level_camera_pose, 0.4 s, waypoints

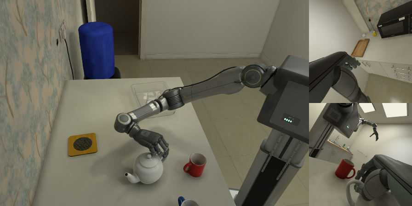R 96 896 763, 53 81 -24, 70 -58 -42, 7, tips 21 42 146, 29 68 149, 6 65 147, -12 51 67, -26 49 61. L 817 462 256, 0 100 0, 60 0 80, 114, tips 18 13 147, 25 -124 148, 5 -124 149, -15 -125 145, -33 -123 122. Camera 994, 4 61 79, 100 -6 0
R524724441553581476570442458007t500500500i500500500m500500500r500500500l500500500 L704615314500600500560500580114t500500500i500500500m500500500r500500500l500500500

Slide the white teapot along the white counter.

R524724441552582476570442458009t500499500i500501500m500501500r500500499l501499501
